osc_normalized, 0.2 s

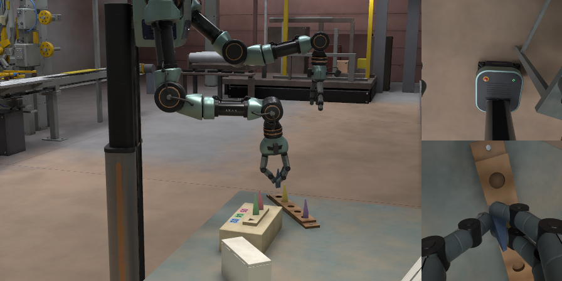R 436 -254 908, 9 13 -99, 99 9 10, 0, tips 0 -7 145, 12 6 146, -12 6 146. L 614 93 1104, 0 0 -100, 0 -100 0, 126, tips 0 75 145, 12 -74 147, -12 -74 147. Base. Camera 298 -1989 1395, -4 98 -20, 100 4 0

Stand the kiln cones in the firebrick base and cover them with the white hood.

[-0.073, -0.269, 0.086, -0.005, 0.011, -0.081, 1.00, 0.000, 0.000, 0.000, 0.000, 0.000, 0.000, 0.000, 0.000, 0.000, -0.001, -0.003, 0.001, 0.000, 0.000, 0.000, -1.00, 0.000, 0.000, 0.000, 0.000, 0.000, 0.000, 0.000, 0.000, 0.000, 0.000, 0.000, 0.000]
